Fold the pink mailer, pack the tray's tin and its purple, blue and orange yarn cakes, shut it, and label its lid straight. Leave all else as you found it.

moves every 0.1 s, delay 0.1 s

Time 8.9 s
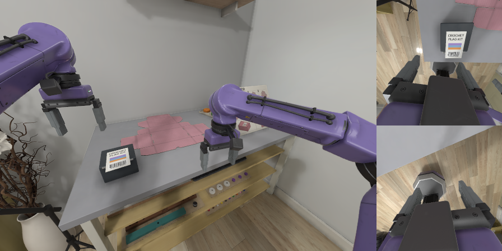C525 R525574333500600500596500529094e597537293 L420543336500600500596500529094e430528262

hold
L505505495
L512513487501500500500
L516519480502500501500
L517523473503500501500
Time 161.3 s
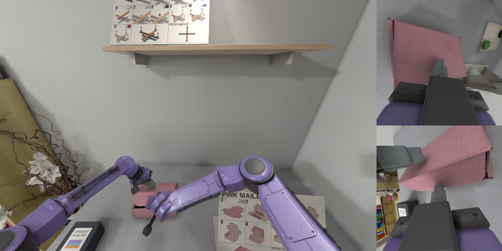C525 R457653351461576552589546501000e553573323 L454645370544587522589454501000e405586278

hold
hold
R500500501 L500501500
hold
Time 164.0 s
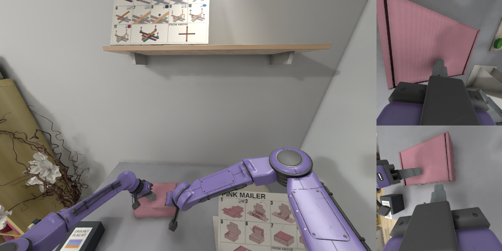C525 R480647349468584544594532509000e572563320 L454662365545587522589454501000e403595276

hold
hold
R514497503499498497500 L498489500
R528493505498496495500e523495492 L494472501500500502500
R538489506497495493500e532493488 L484460502502499504500
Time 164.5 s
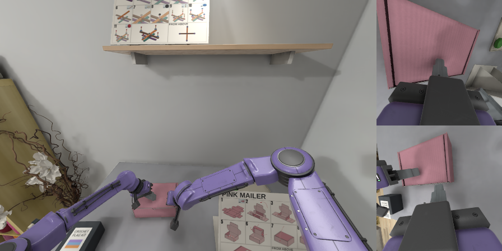C525 R483646349469585543595530511000e574562319 L453661364544587521589455501000e403594276

R540488504497495493500e532494487 L475460500503498507500
R540488504498495492500e530494486 L467464500504498508500
R536490505498495492500 L465468501504498508500
R525493504498496494500 L473479501503498506500
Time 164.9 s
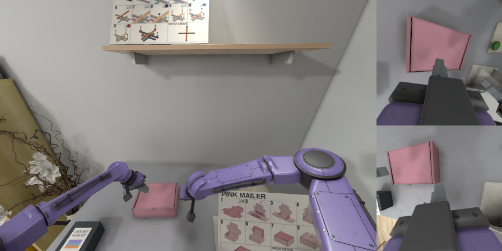C525 R497642351474588539596521516000e585560314 L443646365536590526593462502000e397585273

R514497503 L486489501
R506499501 L496497500
hold
hold
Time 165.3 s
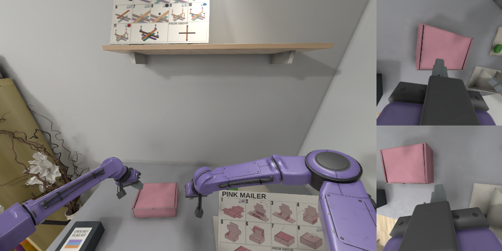C525 R503640352476590537597518519000e591559311 L438641365532590528594466502000e394580271

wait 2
L500500500
R500500499
hold
R500499499
hold
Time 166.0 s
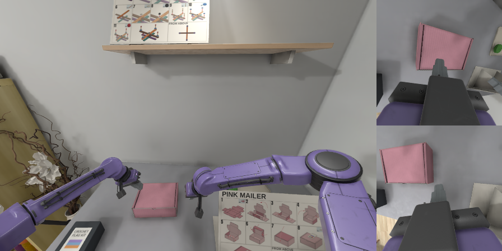C525 R503640352476590537597518518000e591559311 L438641365532590528594466502000e394580271

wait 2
B500500501
B496500510
B491500527
R499499498 L498499498 B485499545
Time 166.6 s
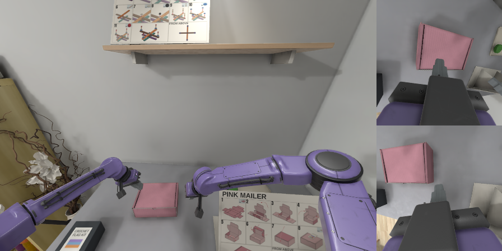C525 R503640352476590537597518518000e591559310 L438642365532590528594466502000e394580270

B480499558
R497499497 B478499563
L499499498 B479499560
B482499552
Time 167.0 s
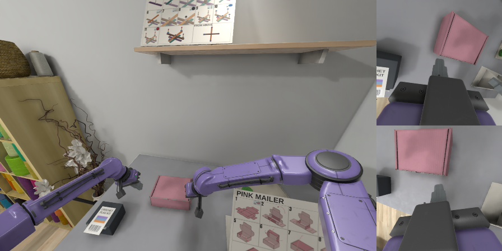C525 R503640352476590537597518518000e591559311 L438641365532590528594466502000e395580271

B487499537
L502501502 B493500519
R502501502 L502501502
L503501502
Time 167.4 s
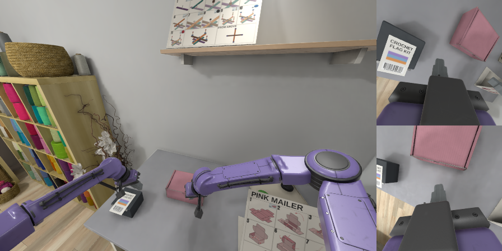C524 R503640352477590537597518518000e591559312 L438641365532590529594466502000e394581271

R502500501
hold
hold
hold
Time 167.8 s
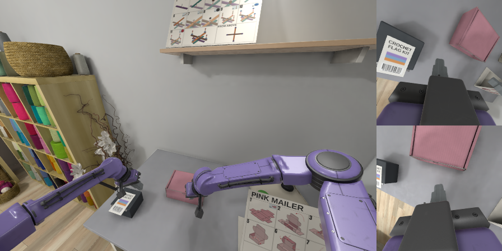C525 R503640352476590537597518518000e591559311 L438642365532590528594466502000e394580270

hold
hold
R503502509501493499510 L494502495500493497510
R505503517502486498508 L487504489501487494500
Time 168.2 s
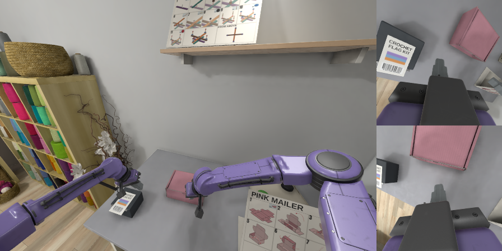C525 R503640352476590537597518518000e591559311 L438642365532590528594466502000e394580270

R506505522503482498500 L482506486502482492500
R505505523503482498503 L482507485502482491504
R506505524503482498500 L482506486501482491500
R507505524503482497500 L482506486501482491505e479504475
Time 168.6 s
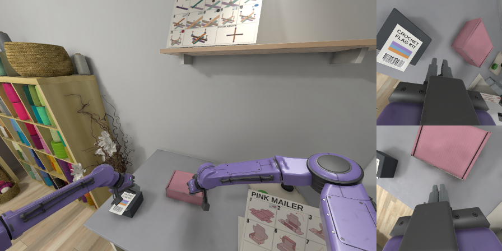C525 R505642359471590534591515538010e593562311 L433643361534587537588457520014e386580263

R507505524503481497503 L483506486501482491500
R506505523503481498506 L483507486501482491505
R506505523503481498500 L482507486501482492500
R507505523503482498503 L482506486501482492504
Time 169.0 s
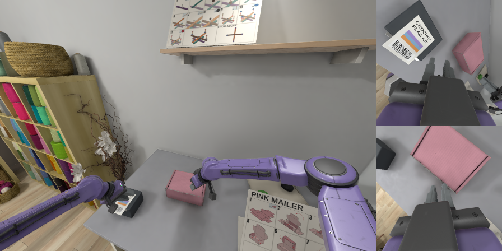C525 R507644368467590530580510559015e593566312 L426646355534582546575447539024e379581254

R507505523503482498500e497515505 L482506486501482492500
R506505523503481498503e496515505 L482506486502482491505
R506505523503481497500e493515506 L482506486502482491500
R506505523504481497503 L482507486501482491505
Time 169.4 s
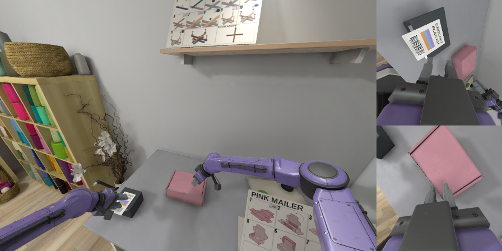C525 R510646377463590524564506577021e592571313 L419648350530578555558439554033e374581245

R506505523504482497500 L482506486501482492500
R507505524503482498503 L483506486501482492504
R507505524503481498500 L483506486501482492500
R506505523503482498500 L484506487501483492500
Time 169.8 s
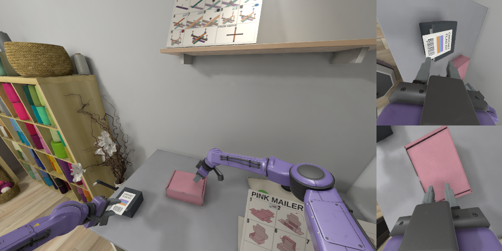C525 R512648386461590518543501590027e588576316 L413650345524574563537433564042e371581236

R504503516503487498500 L488504491501487494500
R502501508 L494502495501493496500
R501500503501498500500 L497501498
L500500499
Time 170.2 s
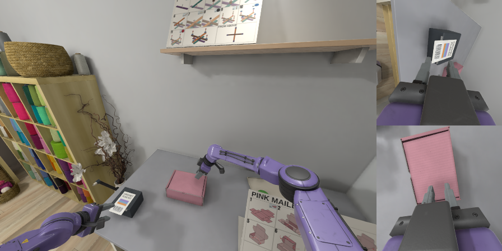C525 R514649392460591513526497596027e584579318 L408652341519571568519429568042e369582231

R500500500500500500500
R500500500
hold
L500506502
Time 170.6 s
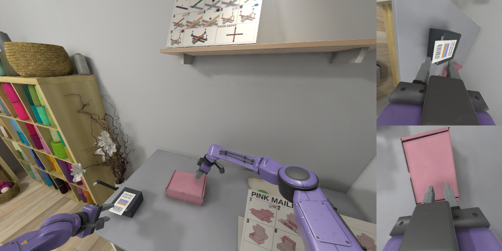C525 R514649392460590513526497597027e583579318 L408652341519571568519429568042e369582230

L501517506
L502526510
L503529513
L505523518e508514521
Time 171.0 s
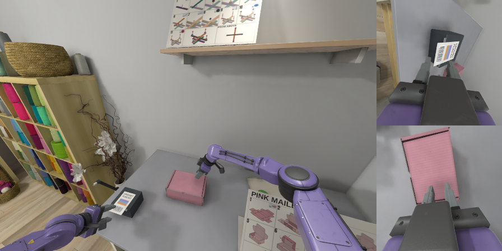C525 R514649392460591514526497596027e583579319 L408657343519571568519429568042e370584234

L507513524e510510525
L506502522
L503493512
L500489502
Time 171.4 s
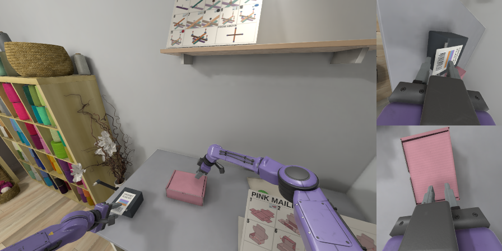C525 R514649392460591514526497596027e583579318 L410664351519571568519429568042e374588243

L500490498
L499493498
hold
L500499500
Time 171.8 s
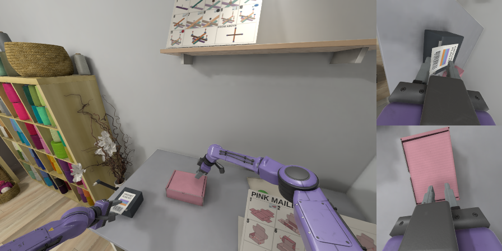C525 R514649392460591514526497596027e583579319 L410660351519571568519429568042e373586243

hold
L500500500500500500486
hold
hold
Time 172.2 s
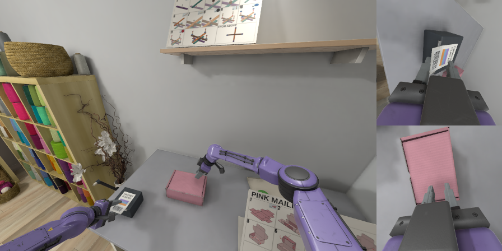C525 R514649392460591513526497596027e583579318 L410660351519571568519429568038e373586242

hold
L501500500500500500472
hold
hold
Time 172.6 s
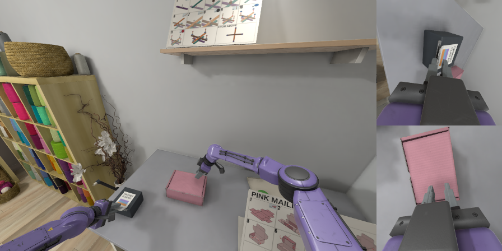C525 R514649392460591513526497596027e583579318 L410660351519571568519429568000e373586242

hold
L500494499
L500484499
L500472500
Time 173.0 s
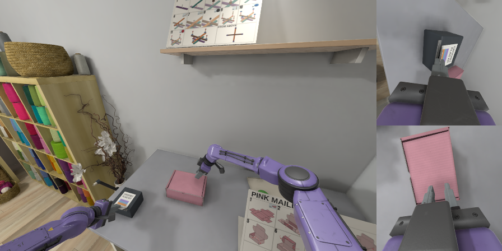C525 R514649392460591513526497596027e583579318 L410660351519571568519429568000e373586242

L500464501
L500457502
L501455504
L502464504
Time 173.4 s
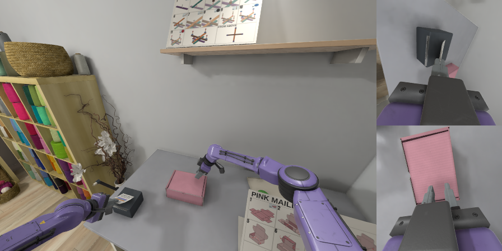C525 R514649392460591513526497596027e583579318 L410647351519571568519429568000e372581240

L501480502
hold
L500499500
hold
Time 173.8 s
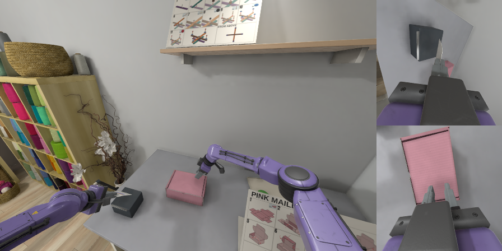C525 R514649392460591513526497596027e583579318 L410638352519571568519429568000e372577239

hold
L500500500
L511498505e503501508
L530494514e509500522
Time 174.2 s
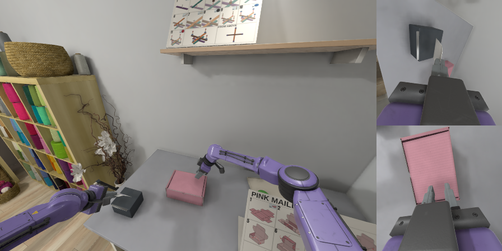C525 R514649392460591513526497596027e583579318 L411638352519571568519429568000e372577239

L548491523
L556491526500499500500
L558493526
L557494526e529496541
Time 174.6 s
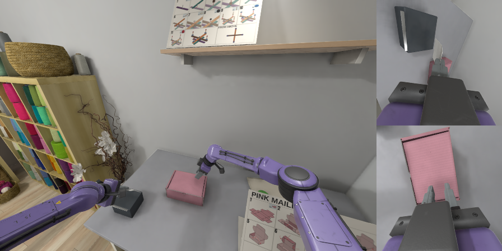C525 R514649392460591514526497596027e583579318 L425635359519571568519429568000e377576250

L556496526e533500541
L556497525e536500539
L557498526e540502538
L557499526500499500500e543503535
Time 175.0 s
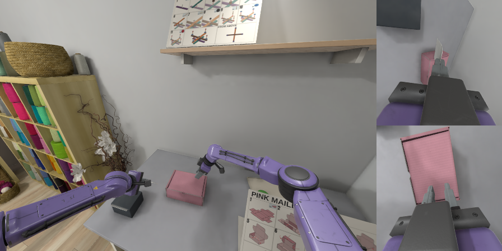C525 R514649392460591514526497596027e583579318 L447634370519571568518429569000e389575266

L557501525e547504533
L557501525e550507530
L557503525e553508526
L557504525e557512523
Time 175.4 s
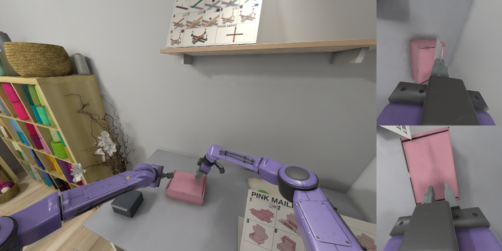C525 R514649392460591514526497596027e583579318 L468634379518571568518430569000e406576278

L557505525e562514519
L557507525e568518514
L547507520
L529504513
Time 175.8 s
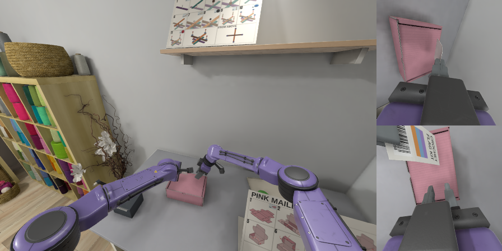C525 R514649392460591514526497596027e583579318 L490636389518571568518430569000e430581286

L512501506
hold
hold
hold
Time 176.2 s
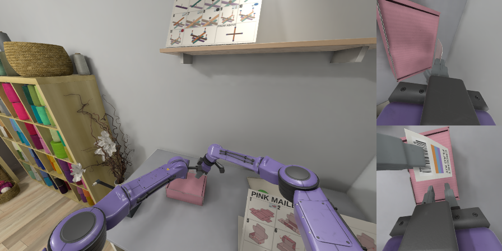C525 R514649392460590514526497596027e583579318 L498636392518571568518430569000e441584287

hold
L501509499
L502518498
L501523494
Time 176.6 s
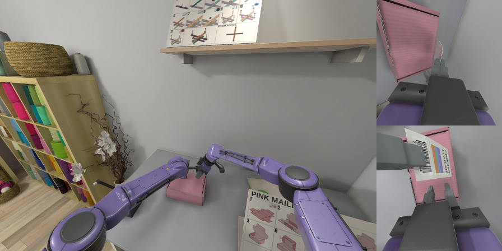C525 R514649392460590513526497596027e583579318 L498637392518571568518429569000e441584287

R498500500 L500521490
R488503503 L498520486
R477506506 L496519485e484505499
R470509508 L495520486
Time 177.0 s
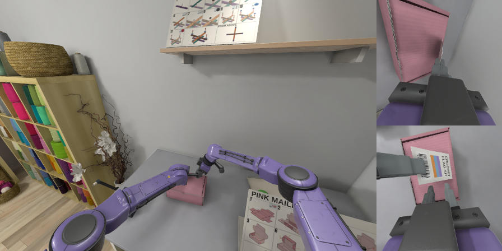C525 R512649393460590513526497596027e582579319 L498645389518571568518429569000e439586287

R469511509 L495522488
R471515507 L497524491
R476519506 L499523493
R485523503 L500515496
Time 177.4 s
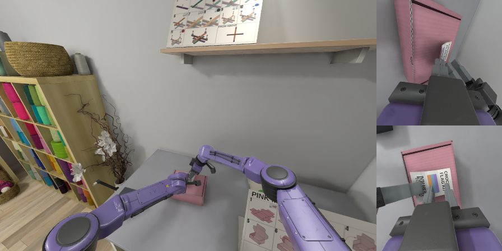C525 R502653396460591513526498597027e570583322 L497654385518571568518429569000e435589286

R494525502
R499518501
hold
hold
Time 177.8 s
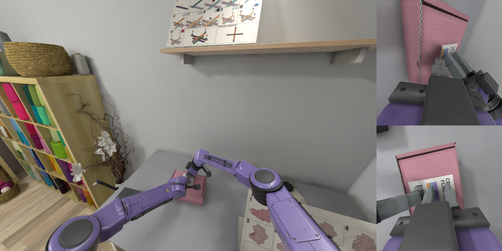C525 R497660397459590513526498596028e564587323 L496658384518571568518429569000e435591286

R501506501 L501498500500501500513
hold
hold
L500499500500500500500
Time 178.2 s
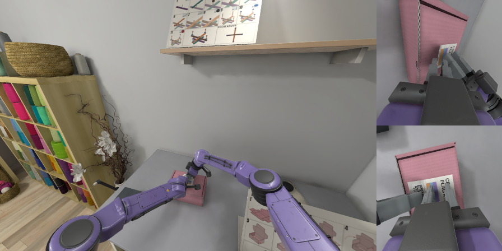C525 R497661397459590513526498597028e564587323 L496658384518571568518429569013e435591287

L499497499
L497485489
L494473479
L493473480500500500503e471480497
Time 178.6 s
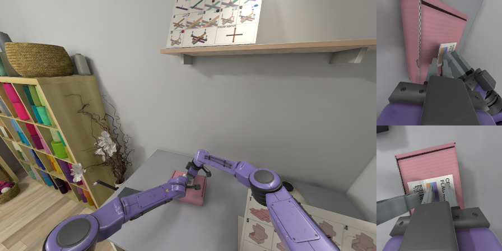C525 R497661397459590513526498596028e564587323 L496656382518571568518429568013e433589287

L495484488e482490497
L499495496e494498499
Re501503499 Le499498500
hold
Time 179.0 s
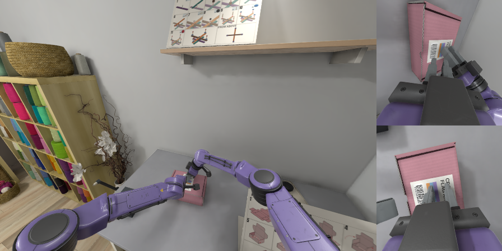C525 R497661397459590513526498596028e564587323 L494648377518570569518429568016e425583286

hold
hold
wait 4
L499502503
hold
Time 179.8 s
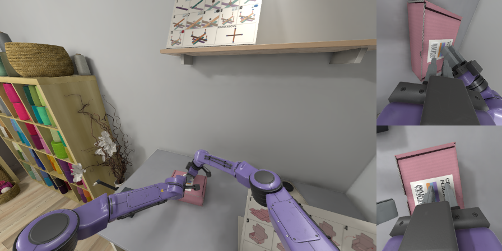C525 R497661397459590513526498596028e564588323 L494649376518571569518429568016e425583286

hold
hold
R501497499 L487495494500500500520
R500489495 L473489487500500500540
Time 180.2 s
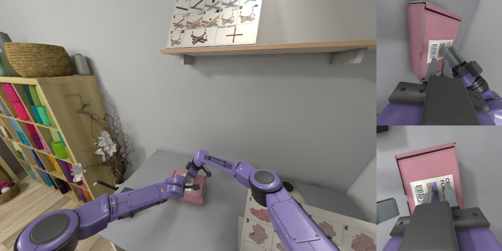C525 R497661397459590513526498596027e564588323 L494649377518571568518429568017e426583286

R495488482 L463485483500500500527
R491493469 L463484481500500500503
R493507471 L474488485
R497516485 L486494492
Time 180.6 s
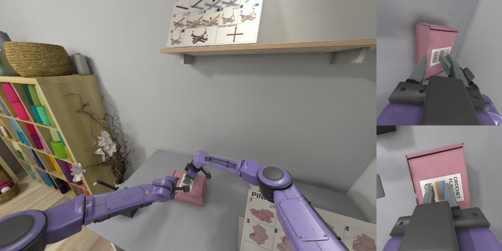C525 R495658389460590514526497596027e570583322 L482644370518570569518429568060e413578282

R500516496 L495499499499500500500
R501506501499500500506e501505499
R506485498e510493498
R513465494500500500523e522482495 Le499504500
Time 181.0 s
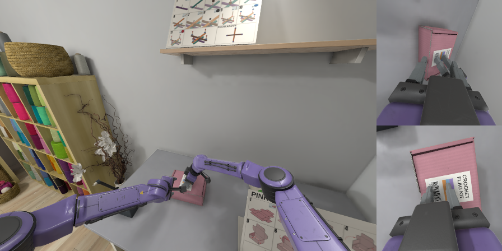C525 R495661387460591514526497596033e571583322 L479643369518571568518429568060e409576280

R522451490500500500500e533475491
R529454485500500500503
R523467488
R514483494
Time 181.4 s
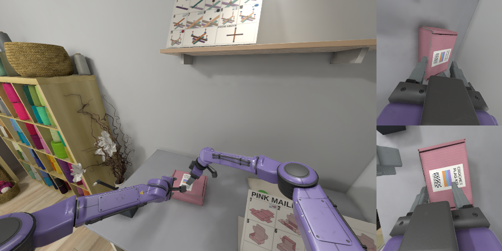C525 R503646383460590514527497596060e582576319 L479643369518571568518429569060e409577280

R504494498
hold
hold
hold
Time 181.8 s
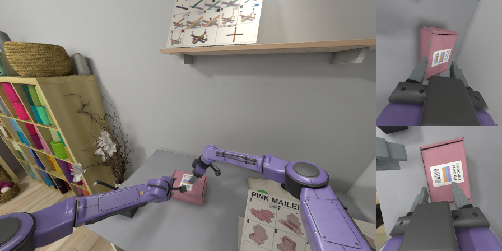C525 R506643382460591514527497596060e586574317 L479643369518571568518430569060e409577280

hold
hold
L500500500
L500500499
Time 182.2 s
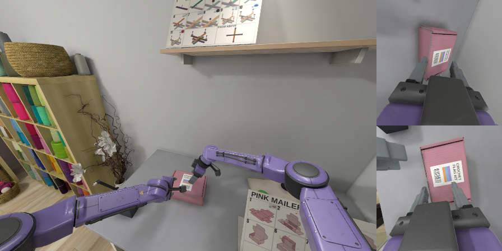C525 R505643382460590514526497596060e586574317 L479643369518571568518429569060e409577280

R500500500 L500499498
hold
hold
hold
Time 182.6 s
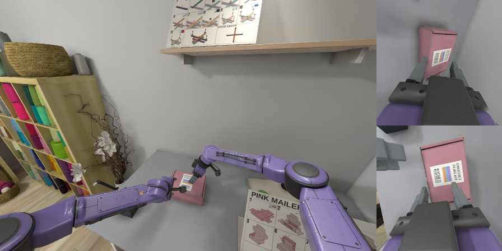C525 R505643382460591514526497596060e586574317 L479643369518571568518429569060e409577280

hold
hold
hold
hold
